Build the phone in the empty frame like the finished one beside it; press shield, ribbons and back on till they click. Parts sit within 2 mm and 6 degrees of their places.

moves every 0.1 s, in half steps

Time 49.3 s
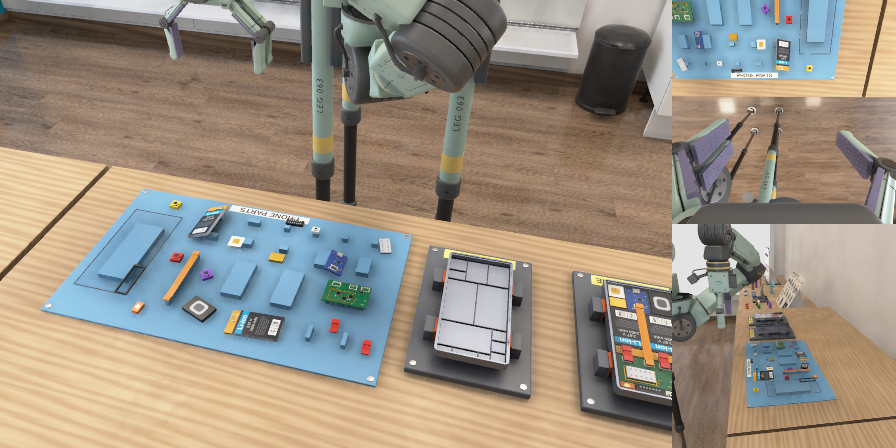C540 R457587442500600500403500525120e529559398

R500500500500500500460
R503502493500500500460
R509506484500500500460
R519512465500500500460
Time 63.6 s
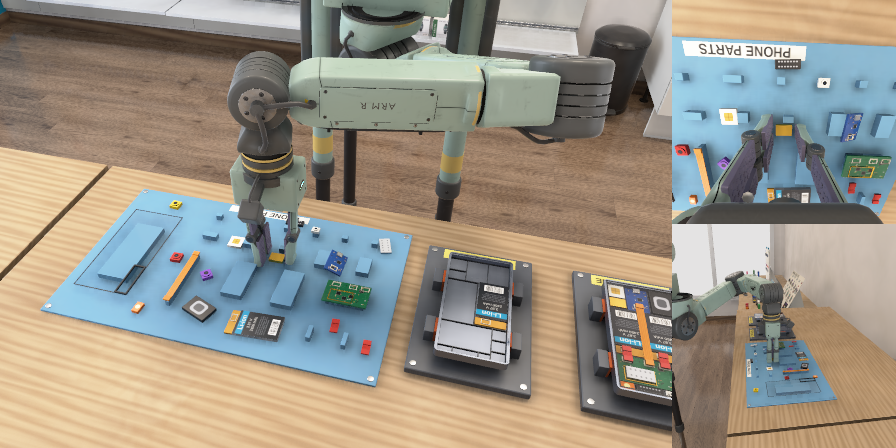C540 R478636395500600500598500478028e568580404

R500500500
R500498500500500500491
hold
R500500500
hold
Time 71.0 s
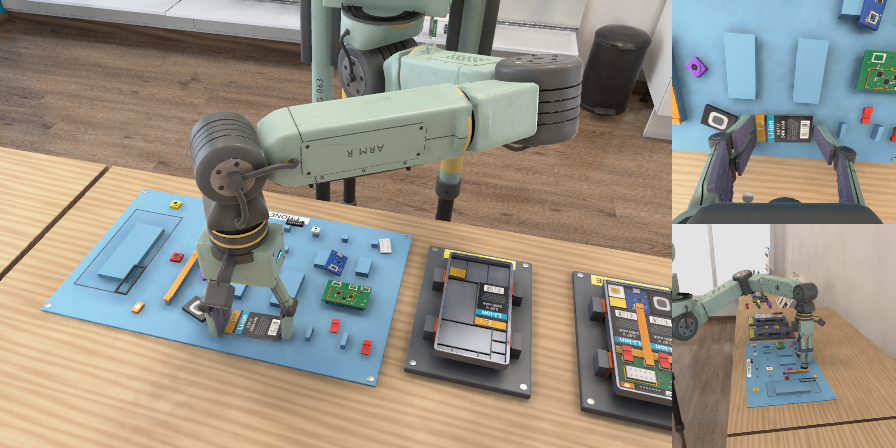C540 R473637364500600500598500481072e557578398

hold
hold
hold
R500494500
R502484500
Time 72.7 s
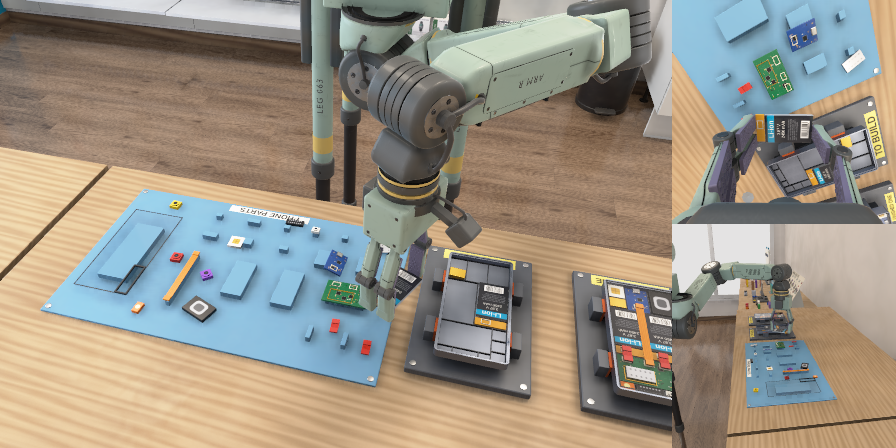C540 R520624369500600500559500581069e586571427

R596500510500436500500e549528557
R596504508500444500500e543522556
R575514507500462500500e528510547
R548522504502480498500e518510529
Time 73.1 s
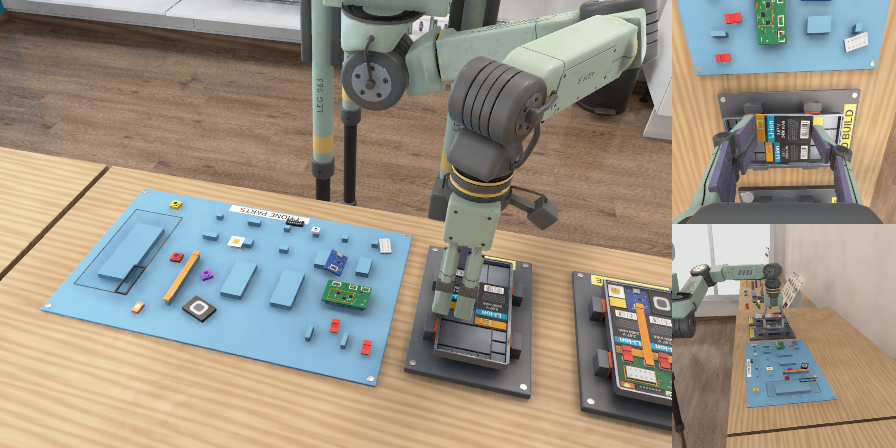C540 R538626371499600500528501596069e595575439

R523524503502492498500
R508518500
R500512500
R500508500
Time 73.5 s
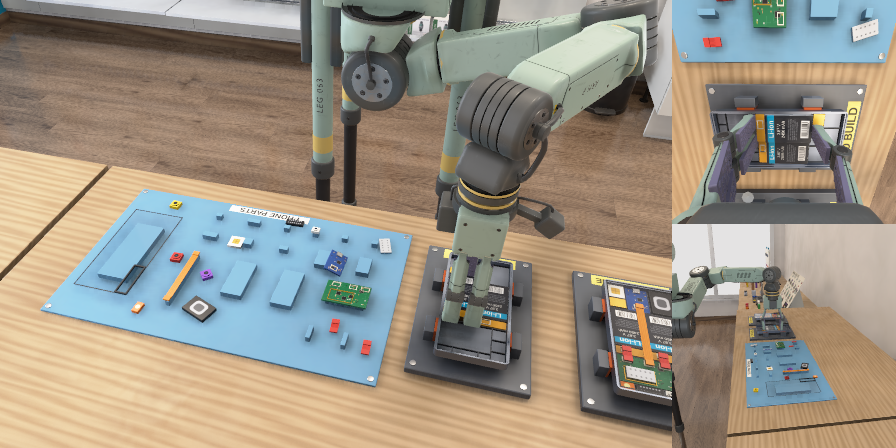C540 R540629371500600500525500597069e596577441

R500504500
hold
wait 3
R500500500500500500505
hold
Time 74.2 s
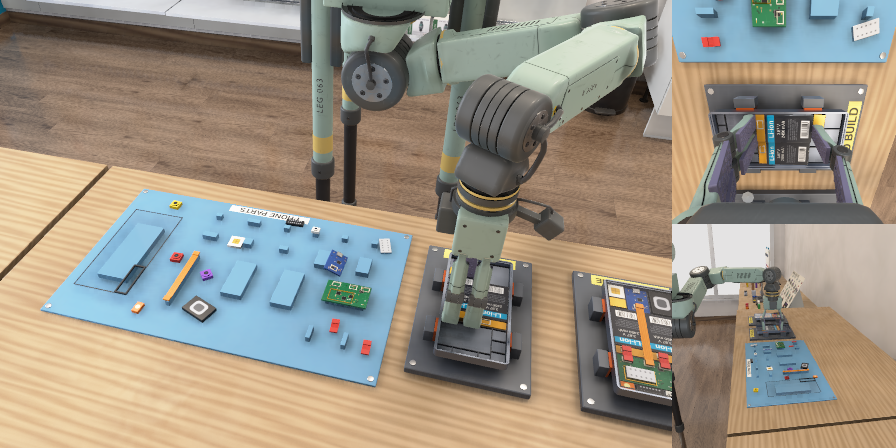C540 R540630371500600500526500597070e596577441

hold
hold
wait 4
R498490500
R492478502500500500469
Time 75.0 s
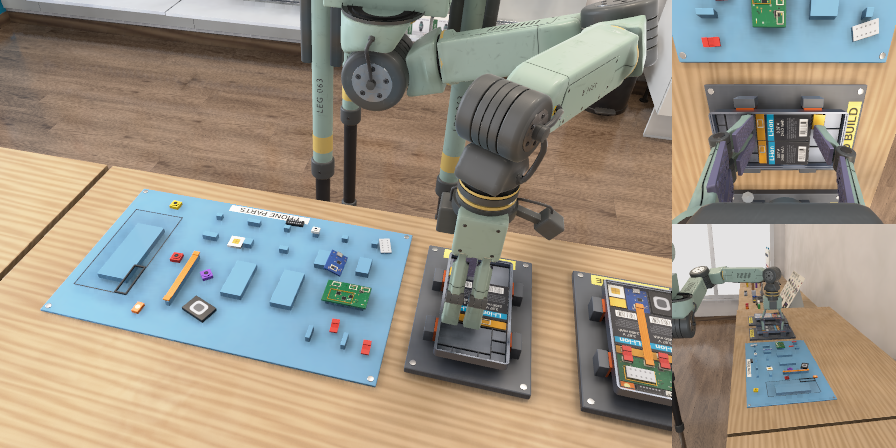C540 R539629371500600500526500597075e596576441

R466474505
R437476509
R405484514
R387494516e459482441
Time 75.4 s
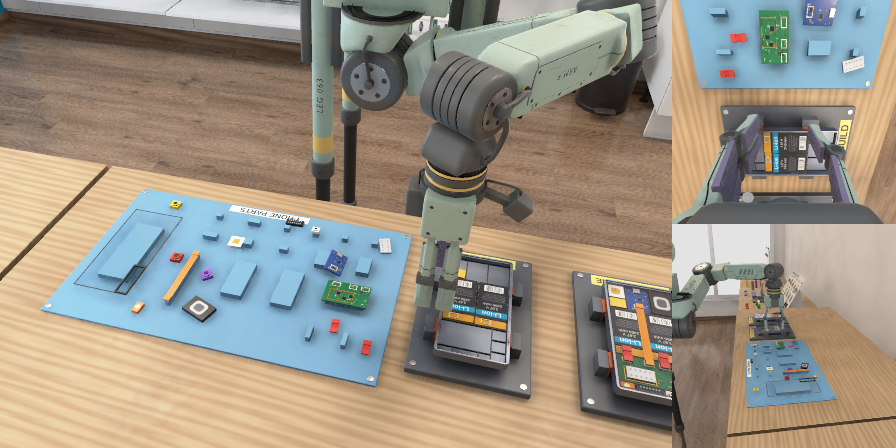C540 R528624372500600500526500597056e592572436

R381500519e458508427
R395504518500498502500e459514431
R417516513e466510448
R449528509e477506468
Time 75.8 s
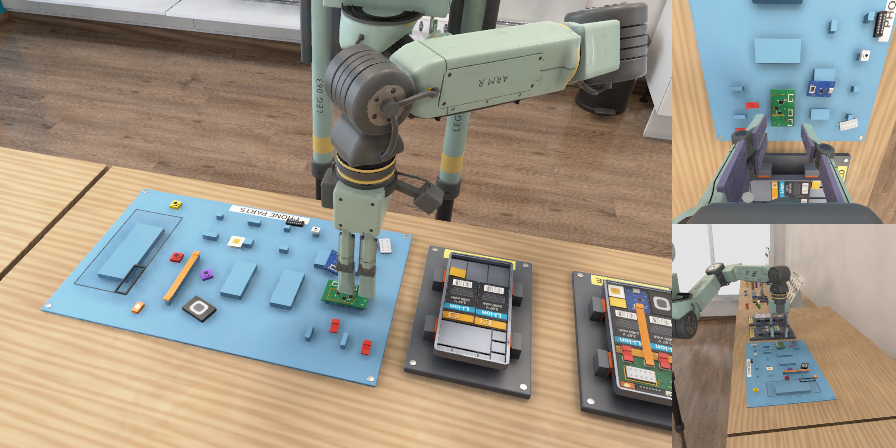C540 R506625376500600500525500597044e583572422

R476528503
R492520500
R500510500
R500504500
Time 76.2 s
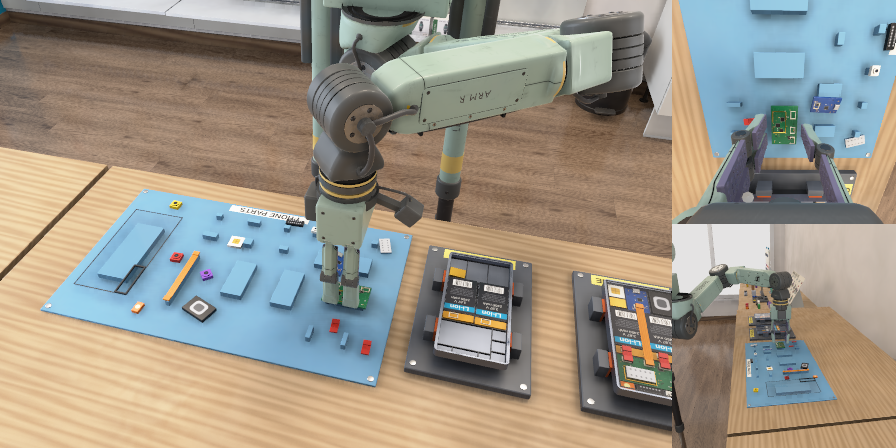C540 R502630376500600501525499597044e582574419

R502502500
hold
hold
hold
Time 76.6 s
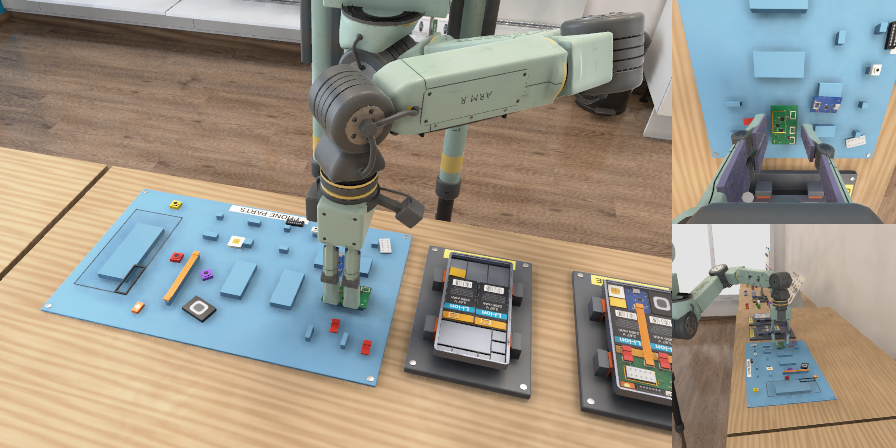C540 R503630376500600500525500597044e582574420

R500508500
R502514500
R502516500
R500514500
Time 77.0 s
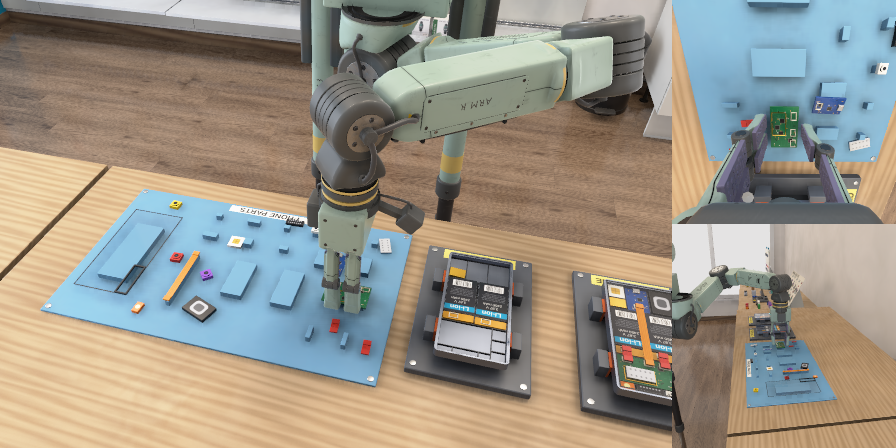C540 R503633376500600500525500597044e582575420

R500508500
R500504500
hold
R500500500500500500491
hold
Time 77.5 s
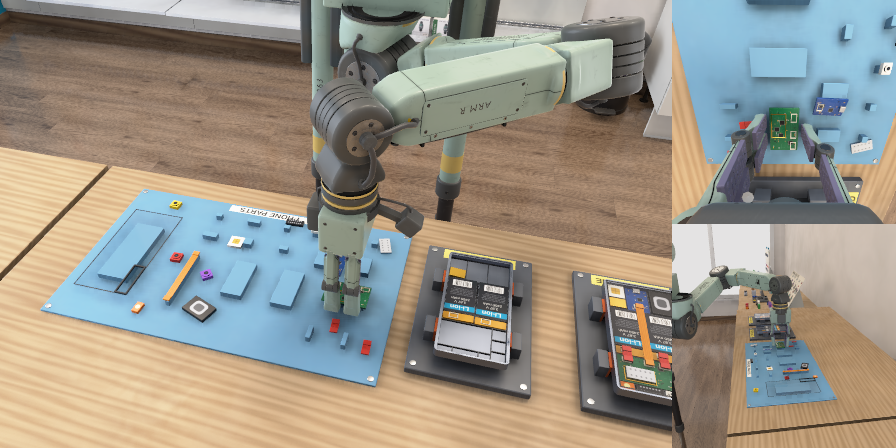C540 R503634376500600500525500597044e582575419

hold
hold
hold
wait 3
R500494500
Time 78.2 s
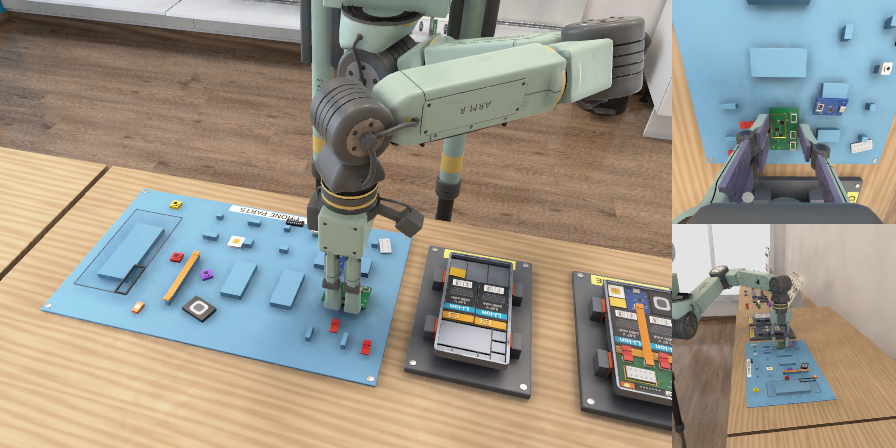C540 R503634376500600500525500597036e582575419

R502486500
R507468496
R518454490
R546458474
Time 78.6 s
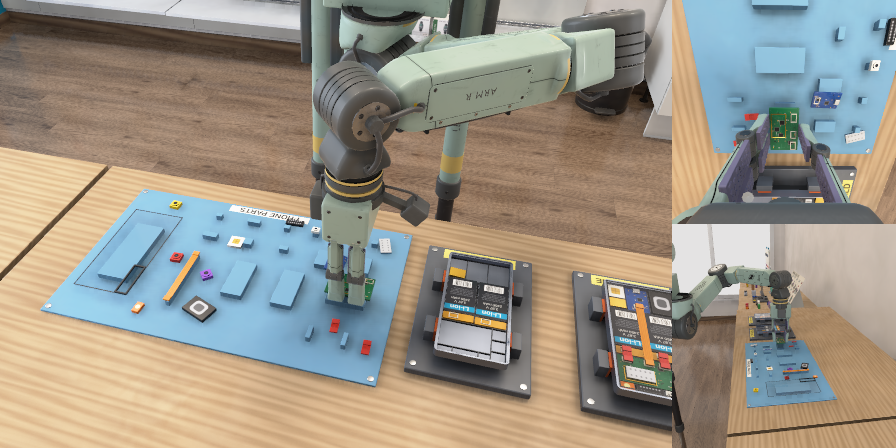C540 R505628375500600500525500597036e582573421

R575474458
R593490448e530522526
R595498447
R591500448
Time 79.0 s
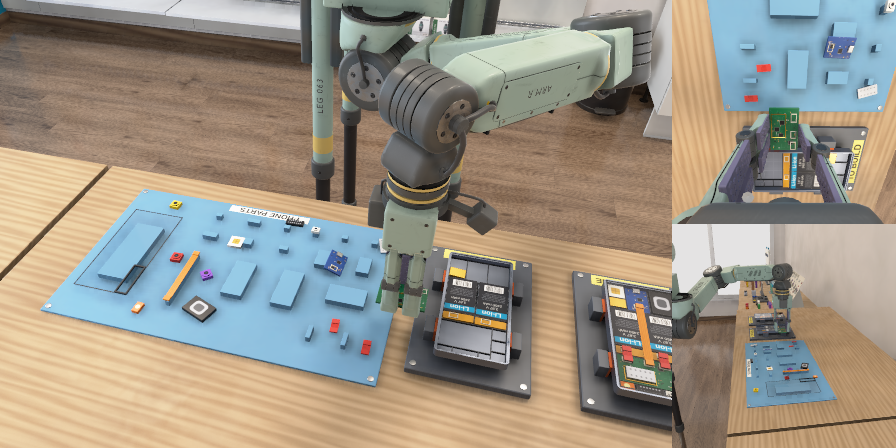C540 R522624366499600501525499597036e588576426

R582502454
R568508463
R550512473
R527514484
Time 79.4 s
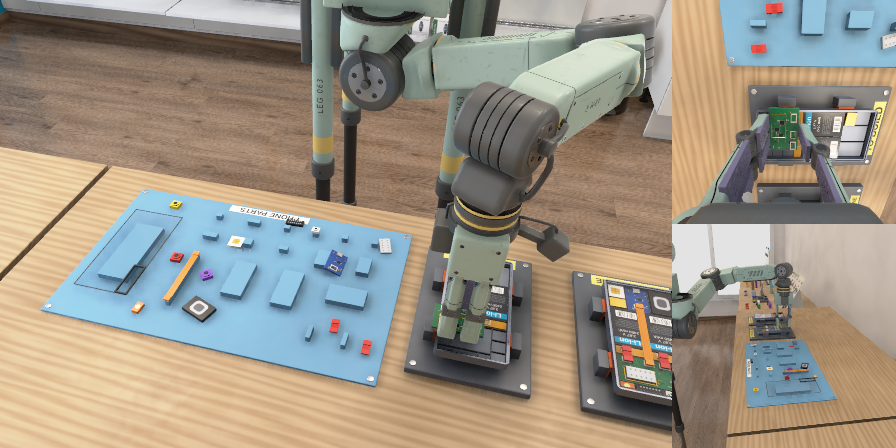C540 R537625358499600501525499597036e590579429

R509514494
R500512498
R500508500
R500504500500502500500
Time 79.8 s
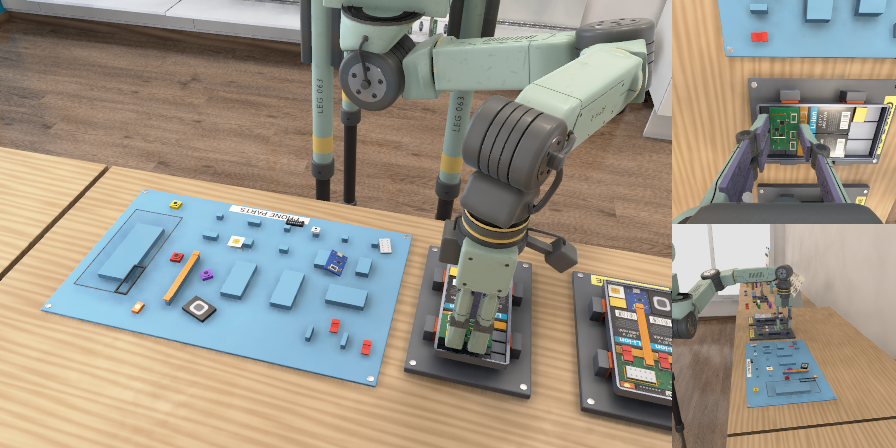C540 R538628357500600501525500597036e591580429

hold
hold
hold
hold
R500500500500500500505
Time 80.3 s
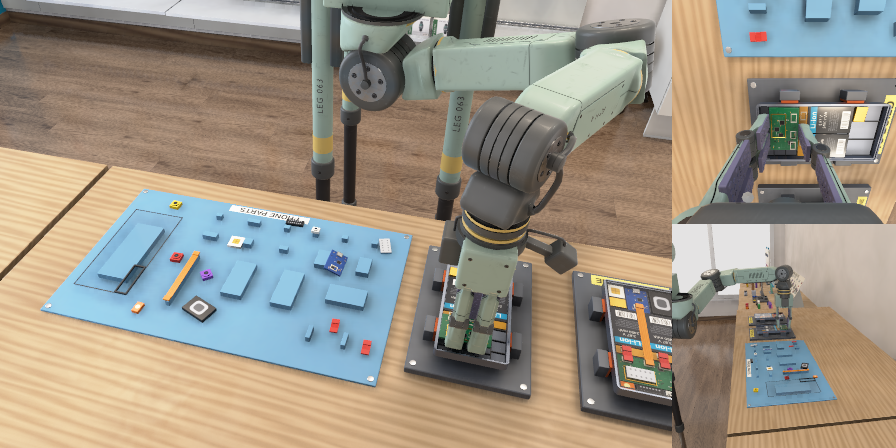C540 R538628357499600501526499597037e591580429

hold
hold
hold
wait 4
R497490503
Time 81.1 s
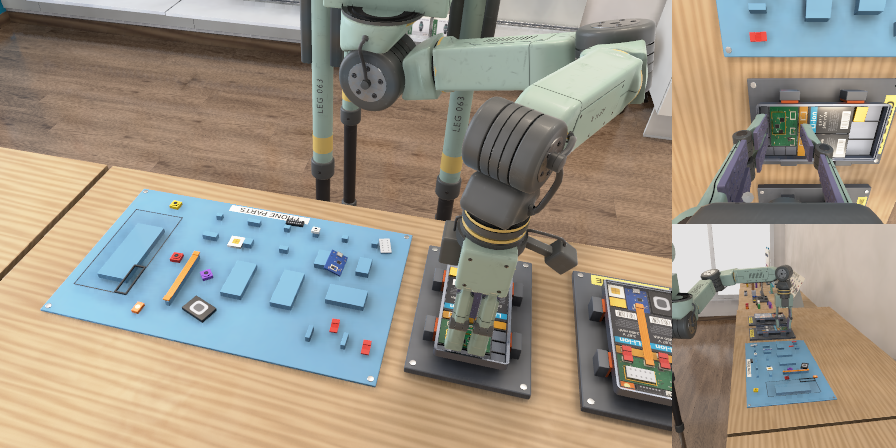C540 R538628357499600501526499597042e591580429

R489480506500502500486
R469480519500518500500
R447486532500540500500
R433494541500560500500
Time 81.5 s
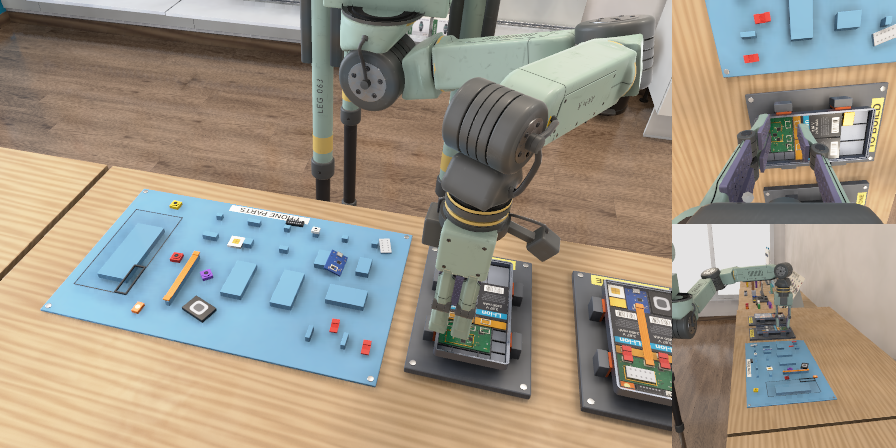C540 R532625360500600501538500592031e590578428

R428498546500574500500e491516477
R431500543500580500500
R435500540500580500500
R438500538500578500500e484492481
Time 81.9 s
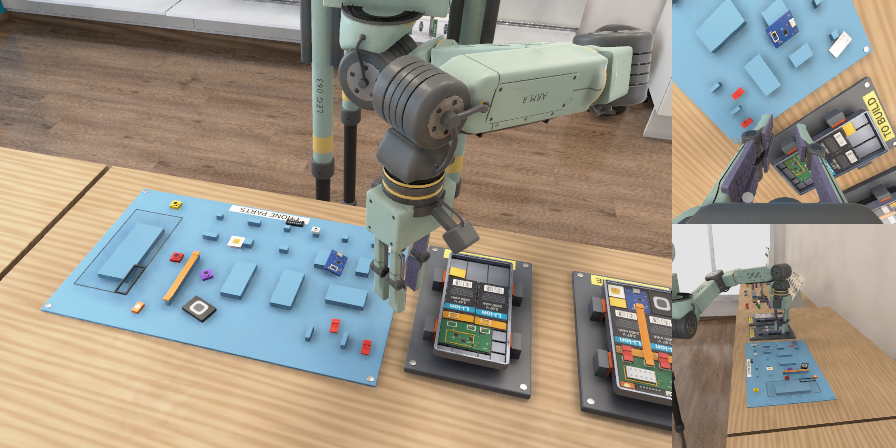C540 R517624369500600500582500558028e588581423

R442500537502580502500e482486483
R446500534502578502500
R446500534500578500500
R446500534500578500500
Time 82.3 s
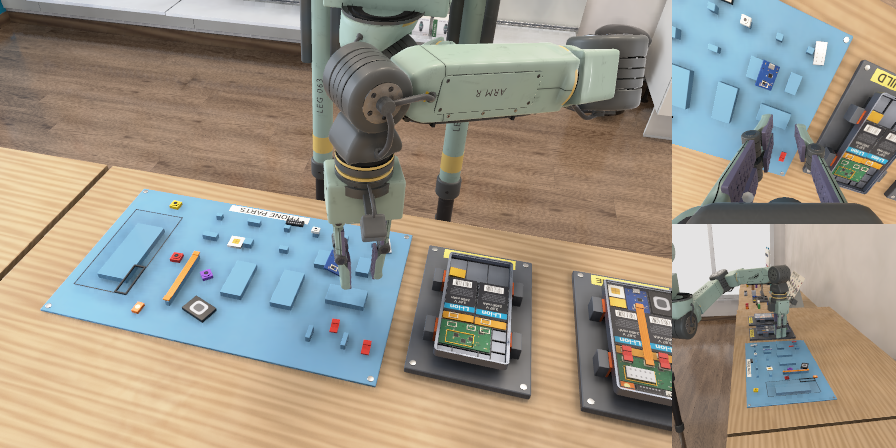C540 R505624377501600500600499503028e583580418

R444500534500580502500e475490477
R446500534500580502500e473484479
R448500534500580500500
R446500534500580500500
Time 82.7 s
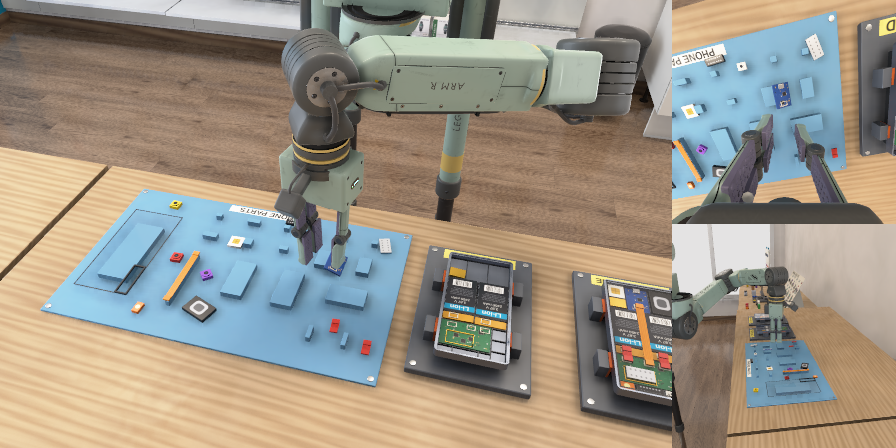C540 R494624384501600500585499447028e578579412

R442500535500580502500
R440500537502580502500e461494469
R440500537500580500500e455482473
R439500540500578500500e448494466
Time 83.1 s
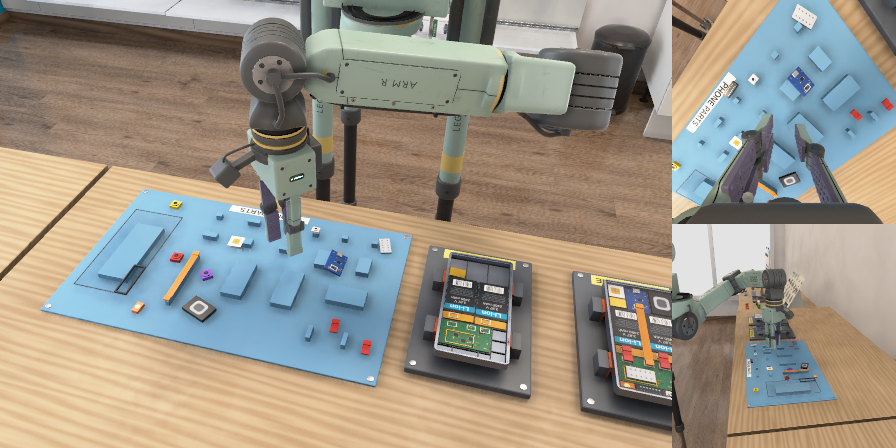C540 R481624392500600500541500409028e569579405

R433500543500578502500
R429502544500574502500
R431506543500568500500
R448522534500544500500
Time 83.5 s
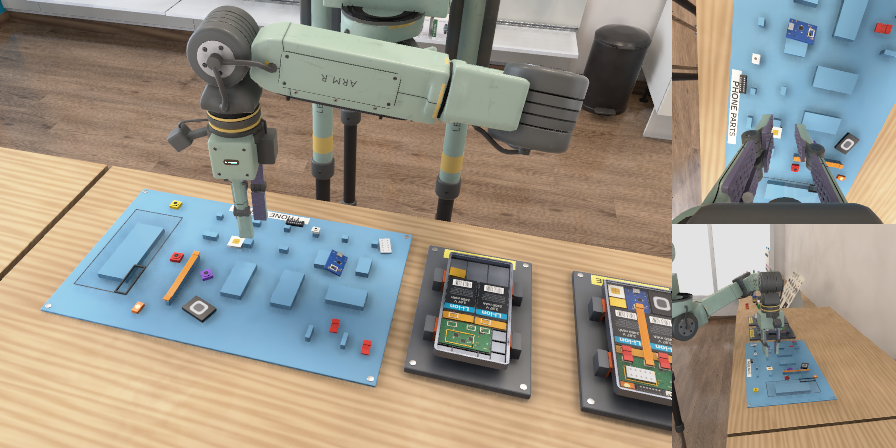C540 R467625400500600500489500401028e555581396

R464534522502524500500
R482532510
R495520503500502502500
R500512500
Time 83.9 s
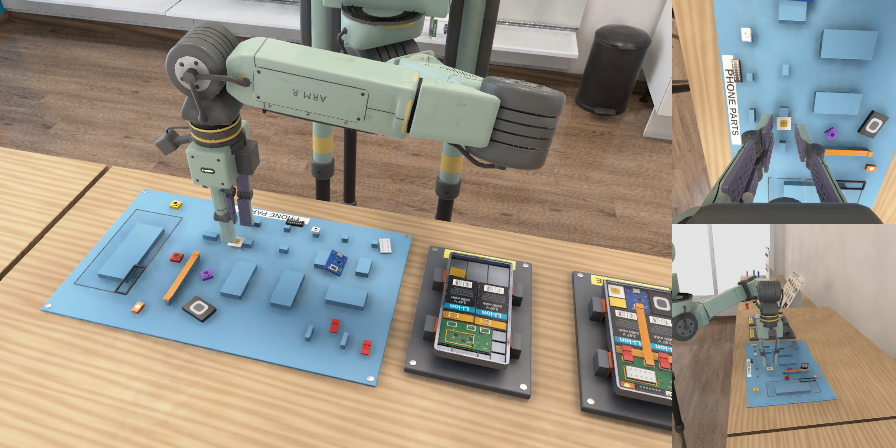C540 R462631403500600500478500402028e550583393

hold
R500502500
hold
hold
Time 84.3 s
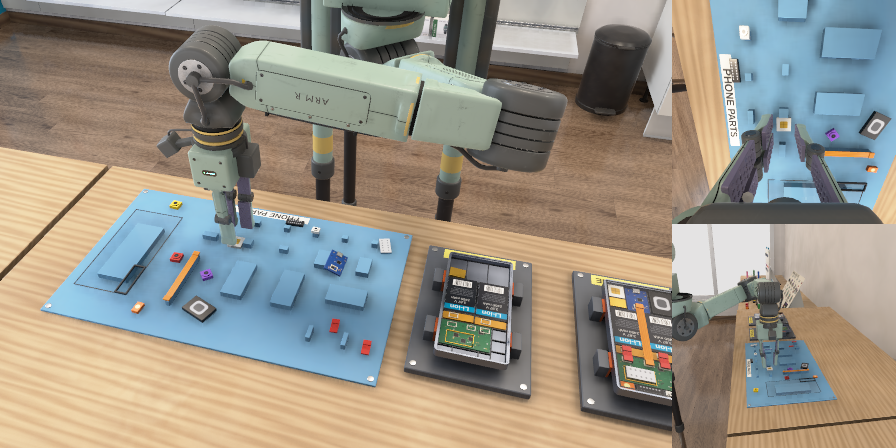C540 R462631403500600500478500402028e551584393

R500510500
R500518500
R500520500
R500516500
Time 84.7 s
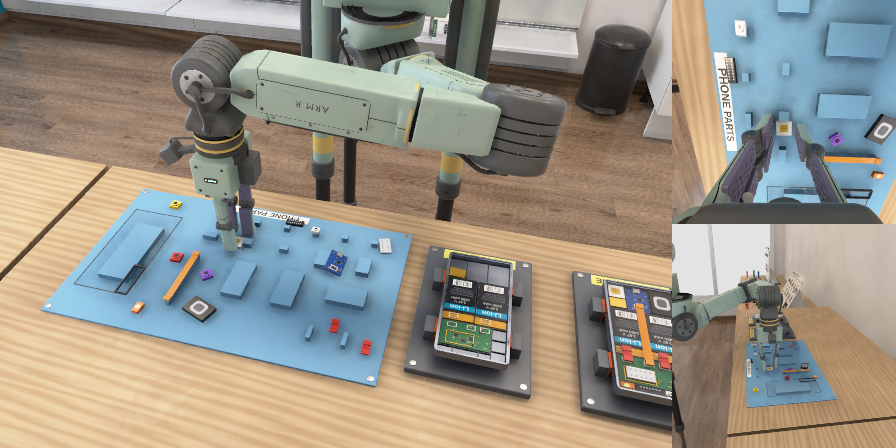C540 R462635403500600500478500402028e551585393

R498510500
R500506500
hold
hold
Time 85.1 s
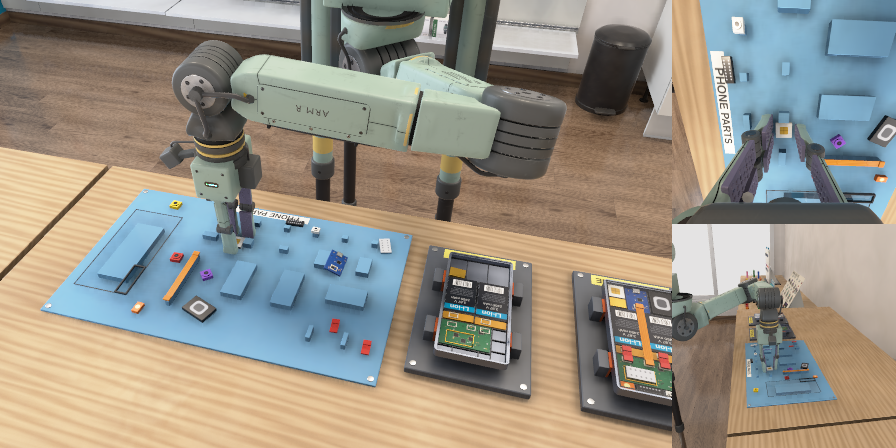C540 R462636403500600500478500402028e551586393

R500500500500500500491
hold
hold
hold
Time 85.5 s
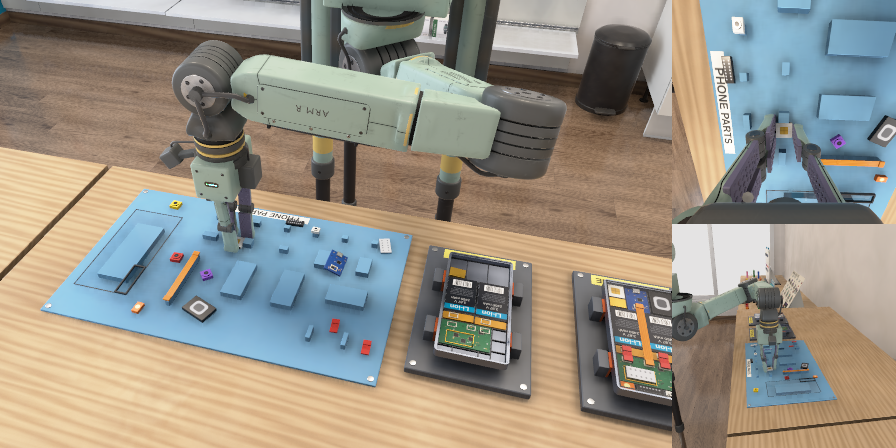C540 R462636403500600500478500402021e551586393

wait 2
R500494500
R500484500
R504462499
R514446497
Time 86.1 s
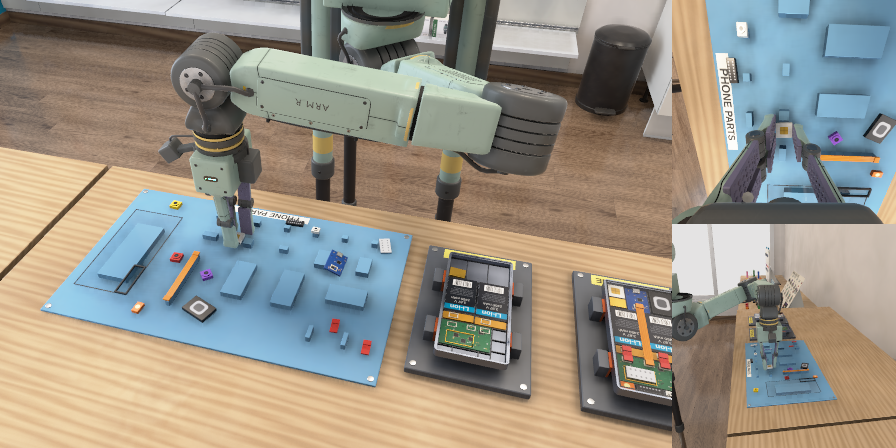C540 R462632403500600500478500402021e551584393

R550450487500502500500
R588468479e586480551
R611484474e608490567
R617494475e611492581
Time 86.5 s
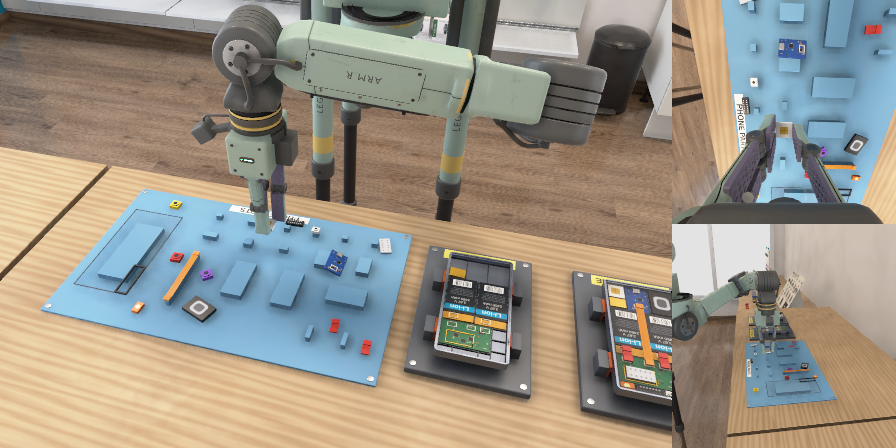C540 R478624400499600500477500403021e567581403

R619500475e606502588
R617500475500502498500e596494596
R617500475e584496599
R617500473500502498500e571504595
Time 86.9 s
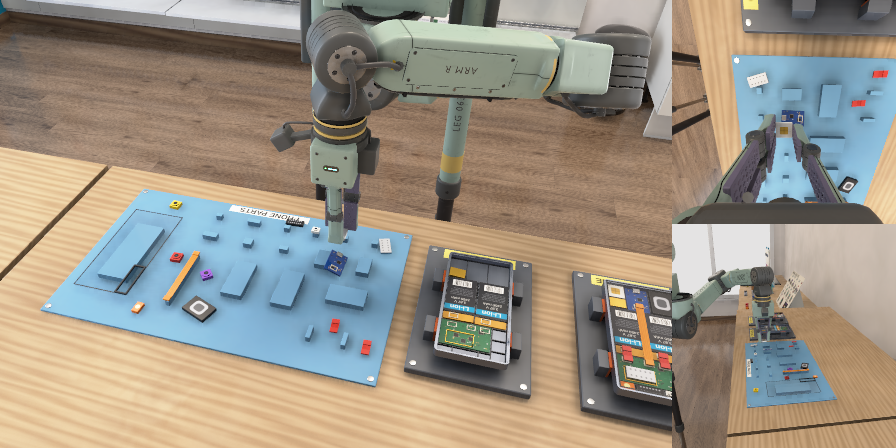C540 R503624395499600500476500403021e587581423

R617502473e560498598
R617500473e551498596
R610500477500502498500e535484589
R599502477e528492574
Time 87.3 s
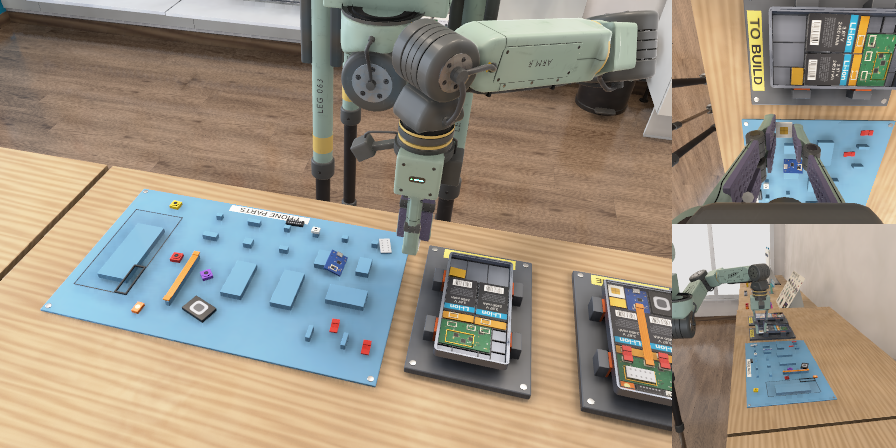C540 R527624390499600500475500403021e598581443

R582506481e519506549
R560512485e514518530
R531514493e507514515
R512514498e503508505
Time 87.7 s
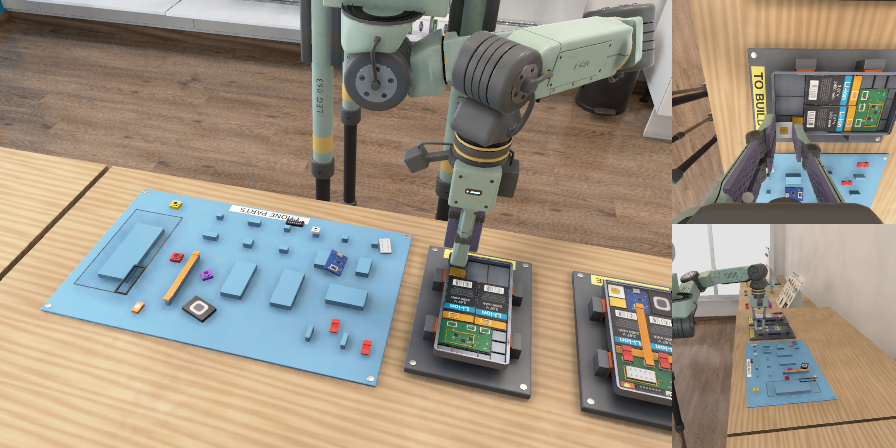C540 R541626387500600500475500403021e602583451

R500512500e500504498
R500508498500500500500e500502498
hold
R500502500
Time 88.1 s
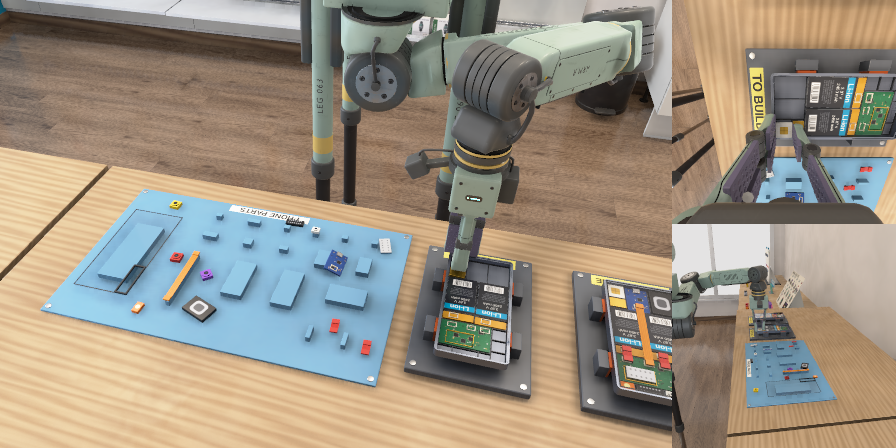C540 R541628387500600500475500403021e602584451

hold
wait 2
R500500500500500500505
hold
hold
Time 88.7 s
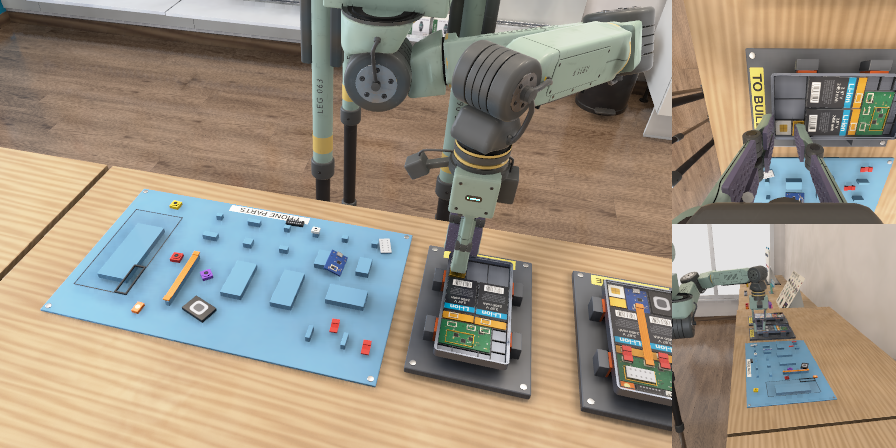C540 R541628387500600500475500403026e602584452

hold
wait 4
R498490500
R490482502
R470480504501500504500
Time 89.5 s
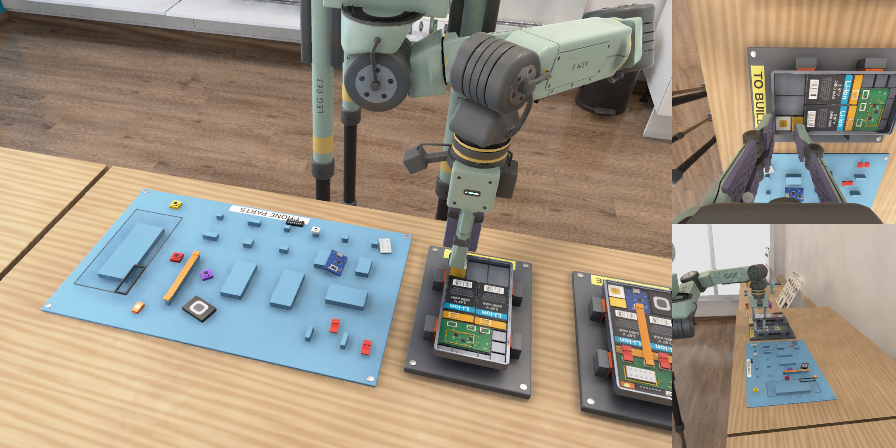C540 R539626387500600500475500403026e602583451

R446486505504500507519
R420492509505502515500
R402496512507502521500
R397498514507502525500
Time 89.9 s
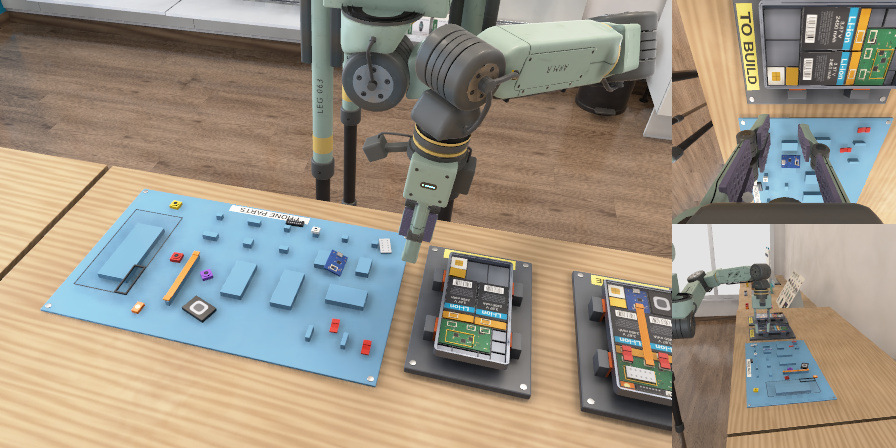C540 R522624389488599503474500403040e599582443

R397500514507502525500
R402504512507502523500
R412510510506500519500
R436522507502500512500
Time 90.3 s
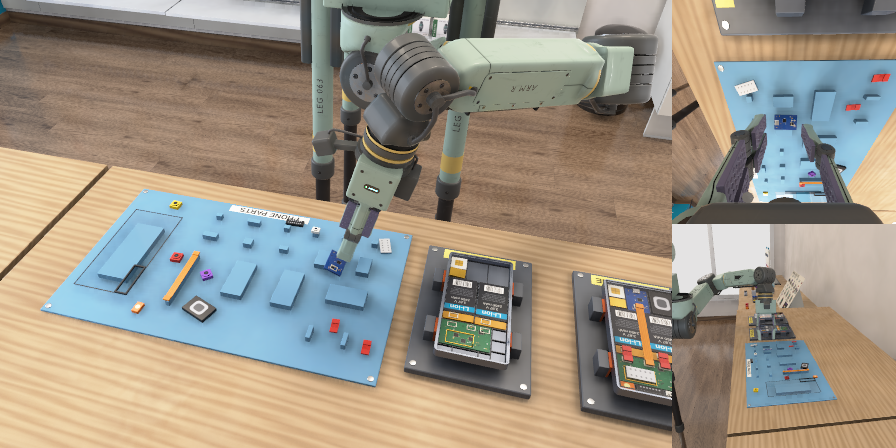C540 R503625391474596508473501404045e595585433

R462530506
R482528504e499506494
R494520501500500502500e500502500
R500510500e502504502
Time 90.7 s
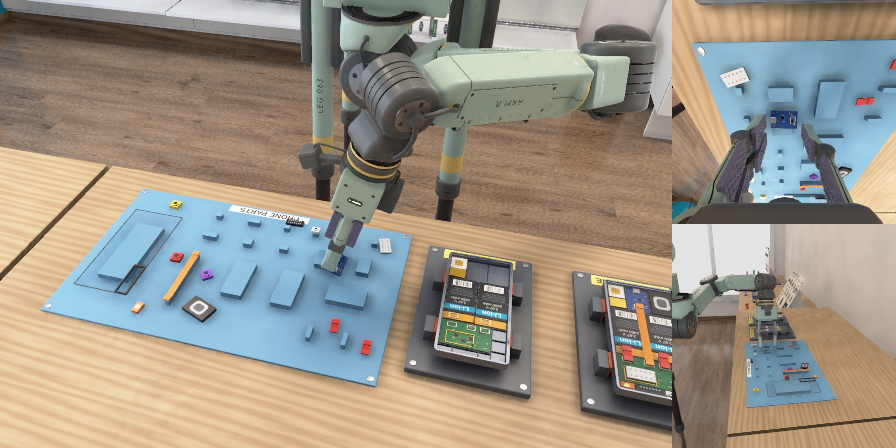C540 R499631392473596508473500404045e594587430

R500506500
hold
hold
hold
R498506500500502498500
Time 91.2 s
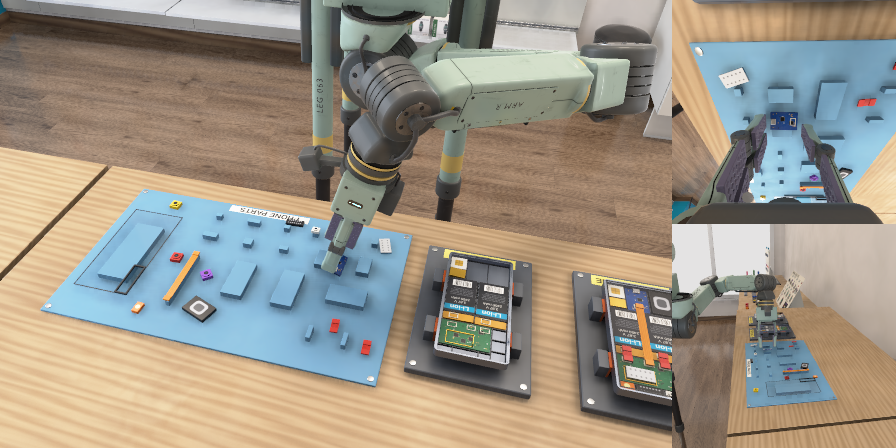C540 R499631392473596508473500404045e594587430

R494514501499502496500
R494516501
R496514501
R498508500
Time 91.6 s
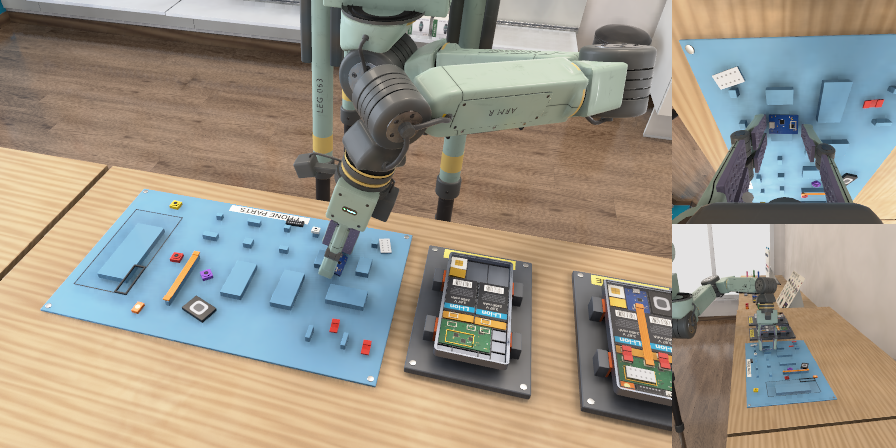C540 R498634392475596508472500404045e593588429

R498504500
hold
hold
R500500500500500500491
hold
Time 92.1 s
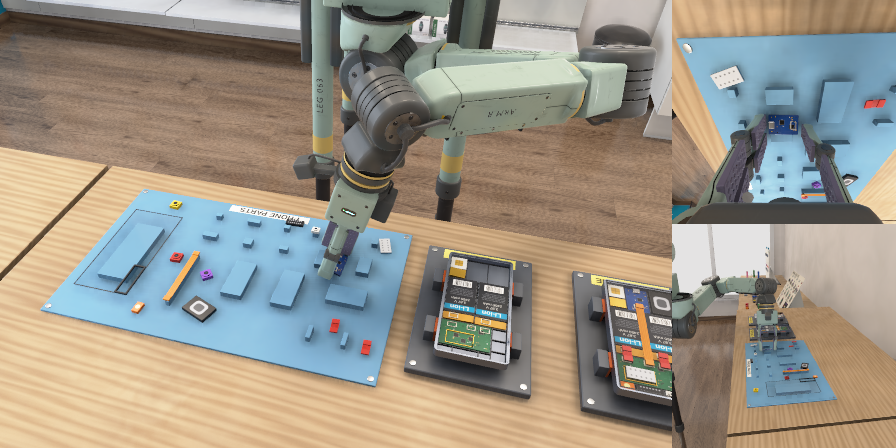C540 R498634392475596508472500404044e593588429

hold
hold
hold
hold
R502494502
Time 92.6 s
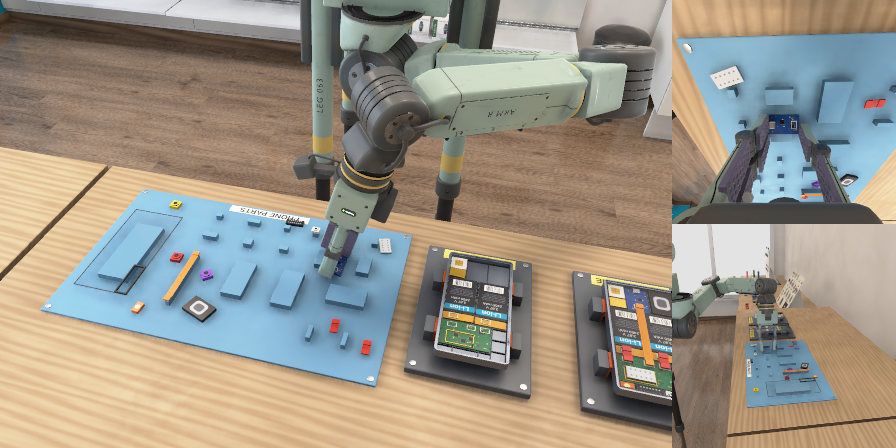C540 R498634392475596508472500404037e593588429

R504484501
R510464498
R523450493498500498500
R561456487496500489500
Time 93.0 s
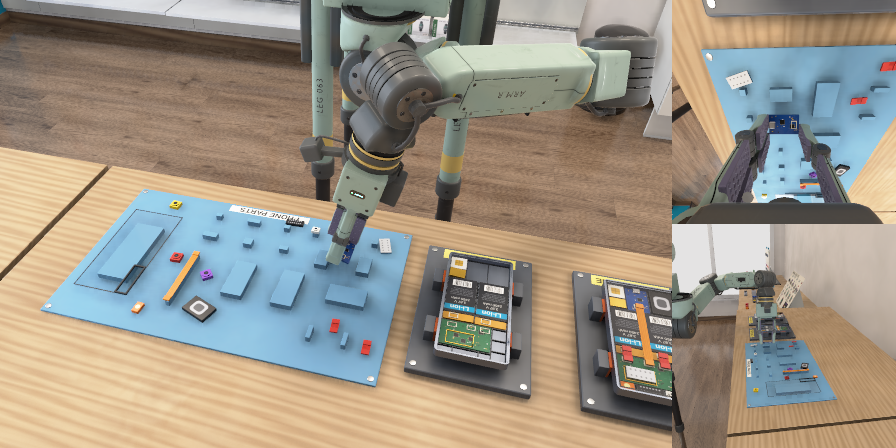C540 R502626391476597506472499404037e594585430

R598474481493500477500
R620488477491498469500
R622496476491498465500
R618500477493498465500
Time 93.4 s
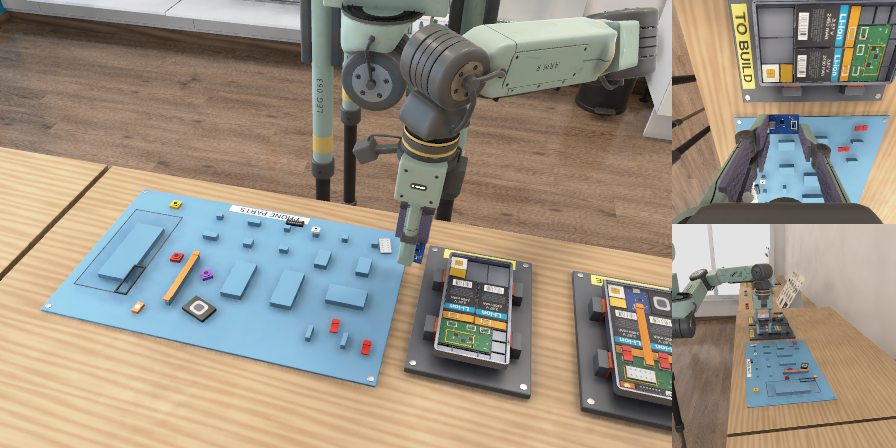C540 R526624387497600501473500404037e597580441

R608502479494498471500e509476543
R590506483495498478500
R567510488495498487500
R535512493496500493500
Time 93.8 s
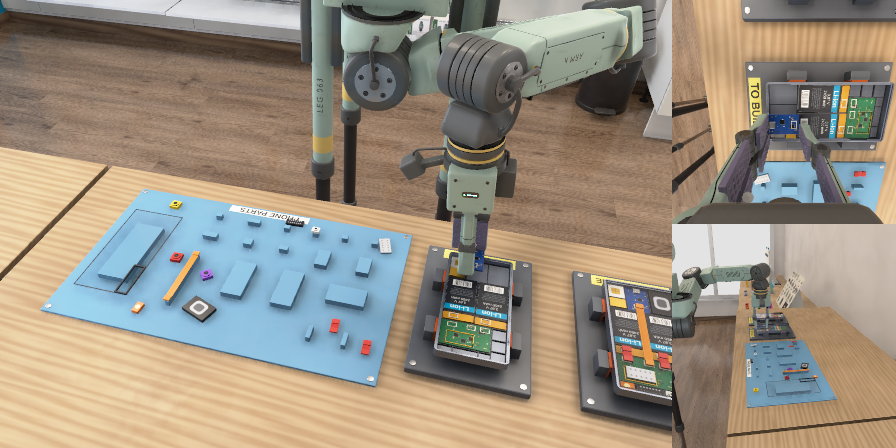C540 R543625384510599498475500403037e599578449

R515514495499500496500
R503512497
R502508500
hold
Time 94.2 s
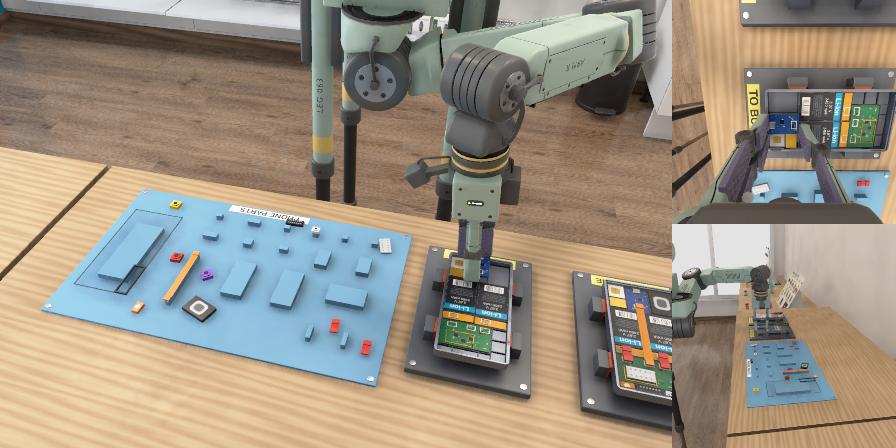C540 R544627384511599498474501403037e600579449

hold
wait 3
R500500500500500500505
hold
hold
